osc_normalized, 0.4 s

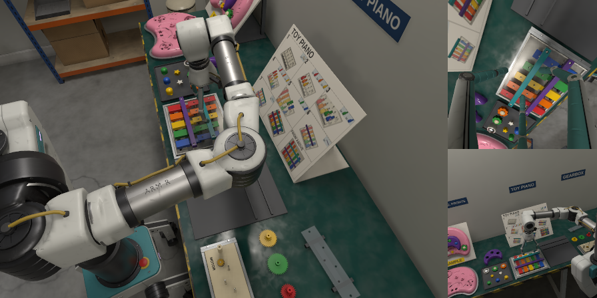R 534 151 96, 12 4 -99, -98 18 -11, 82, tips 0 -43 200, 40 26 201, -44 26 201. Base. Camera 304 -491 812, 22 54 -82, 90 -44 -5

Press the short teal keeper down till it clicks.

[0.080, -0.621, 0.158, 0.242, -0.691, -0.007, 0.07, 0.000, 0.000, 0.000, -0.009, -0.008, -0.003, 0.009, -0.004, -0.002, 0.001, -0.003, 0.000]
